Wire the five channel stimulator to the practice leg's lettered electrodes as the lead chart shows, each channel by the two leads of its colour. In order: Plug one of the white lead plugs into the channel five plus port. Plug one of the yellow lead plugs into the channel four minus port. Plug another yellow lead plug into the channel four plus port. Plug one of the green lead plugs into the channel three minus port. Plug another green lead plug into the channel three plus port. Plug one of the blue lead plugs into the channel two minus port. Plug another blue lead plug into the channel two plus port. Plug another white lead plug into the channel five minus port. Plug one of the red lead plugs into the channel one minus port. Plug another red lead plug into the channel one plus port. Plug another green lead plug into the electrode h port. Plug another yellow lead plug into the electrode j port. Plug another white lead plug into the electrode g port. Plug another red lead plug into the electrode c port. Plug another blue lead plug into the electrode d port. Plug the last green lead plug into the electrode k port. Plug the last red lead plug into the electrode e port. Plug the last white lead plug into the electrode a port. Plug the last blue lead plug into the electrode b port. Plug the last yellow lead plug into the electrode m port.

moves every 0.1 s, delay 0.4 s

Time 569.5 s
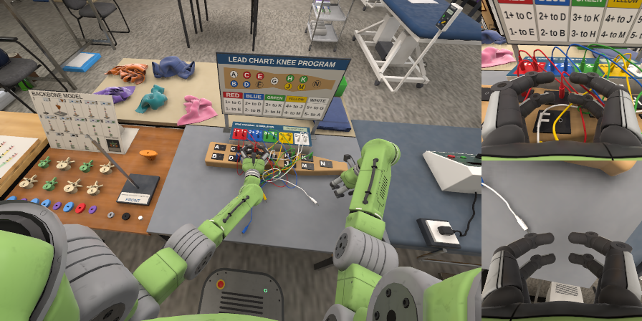C555 R603677335500600501598500521019t519482630i518517631m482518631r482482631e567616266 L517673386512513598599500488019t519517630i518482630m482482631r482518630e470629271

L474485500501491484500e493496492
L472492501502488475500e496503496
L473498500502485470500
L475497500503484468500
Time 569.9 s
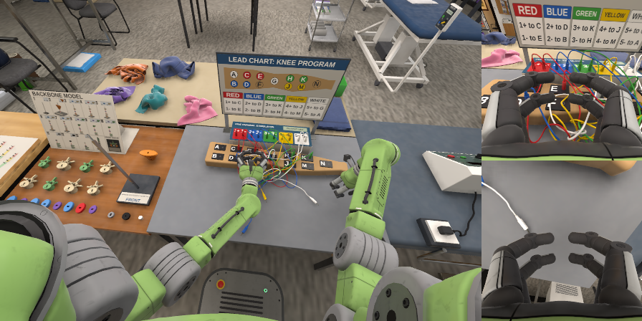C555 R603677335500600501598500521019t519482630i518517631m482518631r482482631e567617267 L513666375510512599599497490019t519517630i518482630m482482631r482518630e462626260

L477499499503484467500
L478500499503484467500
L478501499503484467500
L479501499503484468500
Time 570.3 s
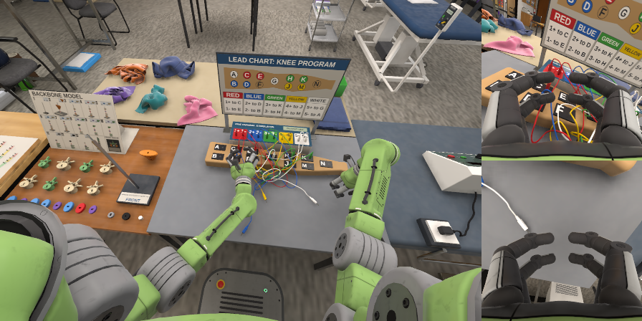C555 R603677335500600501598500521019t519482630i518517631m482518631r482482631e567617266 L502663375496509599592461507019t519517630i518482630m482482631r482518630e460625257

L479500498503483469500
R498498499 L480501498504483469500
R493490500 L480500498504482469500
R485483501 L480501498504481469500
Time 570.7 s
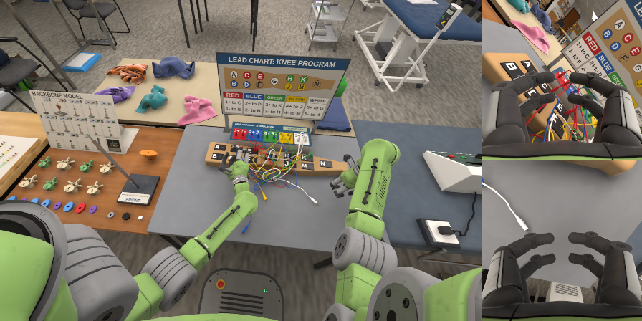C555 R603677335500600501598500521019t519482630i518517631m482518631r482482631e567617266 L492663375479511597559423522019t519517630i518482630m482482631r482518630e460628258

R470482502 L480501498505480470500
R456486504 L481501498505480471500
R446491505 L481501498505479472500
R440496506 L481501498506478472500
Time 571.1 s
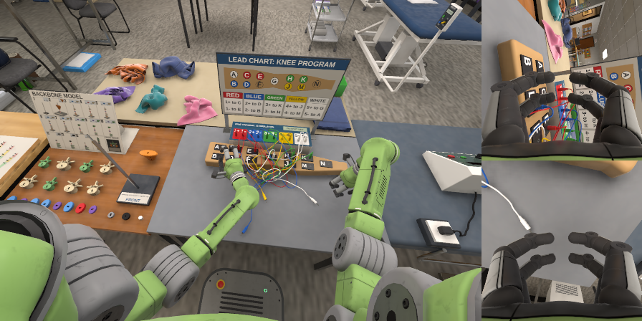C555 R601675335500600501598500521019t519482630i518517631m482518631r482482631e566617266 L483664374462520590512404526019t519517630i518482630m482482631r482518630e461629259

R438500506e483504497 L481501498506477473500e506494513
R438503507500501501500e484505500 L481501498506476474500
R438506506e485502502 L482501497506475475500
R438508506e485499504 L482501497507474475500
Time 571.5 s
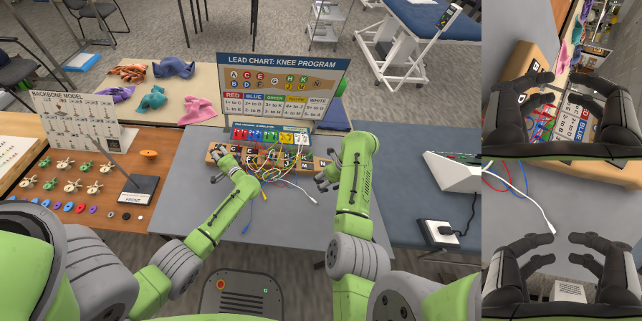C555 R583670337501600501598499521019t519482630i518517631m482518631r482482631e560614264 L475665373448533579465408515019t519517630i518482630m482482631r482518630e463629262

R439510506 L482501497507474476500
R440512506 L482501497507473477500
R446515505 L482501497507472478500
R455516504 L482501497507472479500
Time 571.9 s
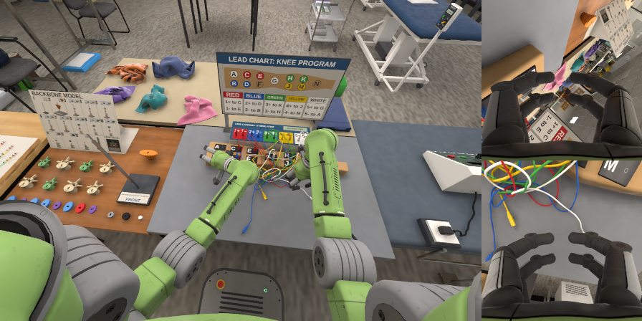C555 R557671340501600501598499520019t519482630i518517631m482518631r482482631e553615263 L467666372438548562432428488019t519517630i518482630m482482631r482518630e465626267

R468517503 L482502497507472480500
R479516502 L482502497507471481500
R490510501 L482501496507470481500e495492517
Re499504501 L482502495507469482500e494491516
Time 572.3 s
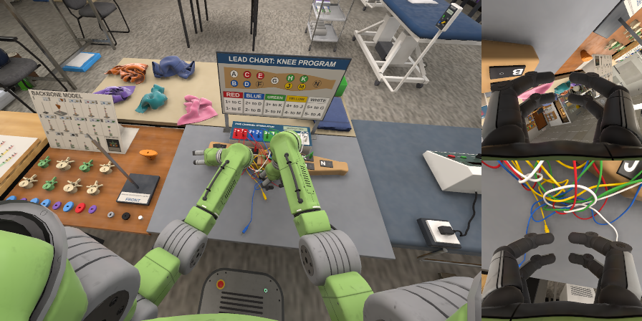C555 R533677343501600500598499520019t519482630i518517631m482518631r482482631e547614266 L459667370436564543424457452019t519517630i518482630m482482631r482518630e466625273

R500499499 L482502495507469483500
L482502495507469483500
L481501495507469484500
L481502495506468484500
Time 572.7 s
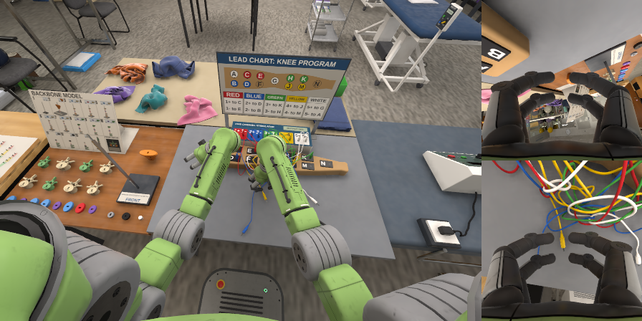C555 R526683343500600500598499520019t519482630i518517631m482518631r482482631e544616268 L452669369442578524444483419019t519517630i518482630m482482631r482518630e464623279

L481502494506468485500
L481503493506468485500
L480503493506468485500
L480503492506468486500
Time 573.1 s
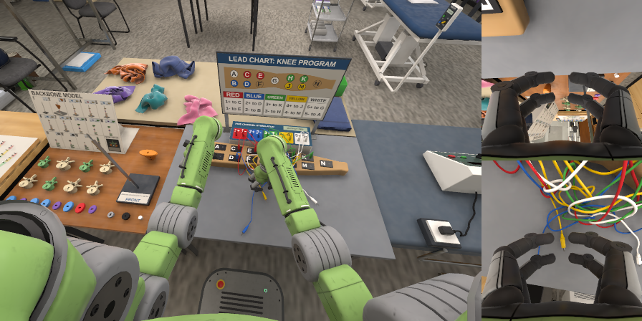C555 R525682343500600501598500520019t519482630i518517631m482518631r482482631e544617268 L444671366455589508485501401019t519517630i518482630m482482631r482518630e460621285

L479504491505468486500
L479505490505468486500
L480504489504471488500e484503495
L481504488503475490500
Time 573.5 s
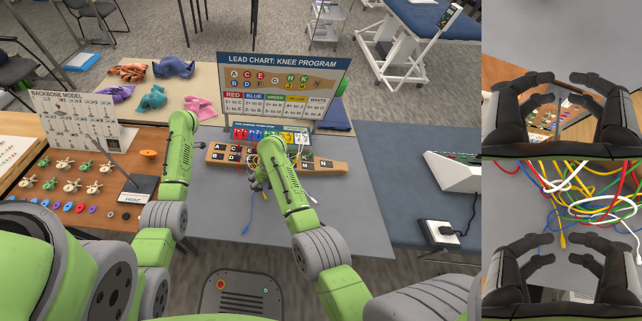C555 R526682343500600501598500520019t519482630i518517631m482518631r482482631e544617268 L436672364475597499533508406019t519517630i518482630m482482631r482518630e454622287

L483505487502481492500
L486505486502488495500
L493502491501494498500
L498500496
